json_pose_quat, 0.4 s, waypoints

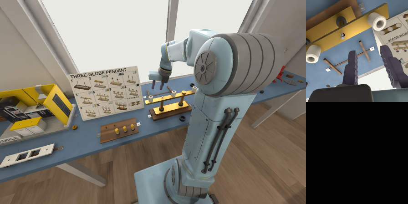R 465 -34 1082, 5 19 -98, 20 96 19, 36. Base. Camera 18 158 1429, 69 -23 -69, -32 -95 0
{"arm": {"position": [0.465, -0.034, 1.082], "rotation": [0.014, 0.101, 0.990, 0.097], "gripper": 0.036}, "base": [0.000, 0.000, 0.000]}

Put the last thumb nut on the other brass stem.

{"arm": {"position": [0.482, 0.111, 1.060], "rotation": [0.070, -0.122, 0.975, 0.171]}}
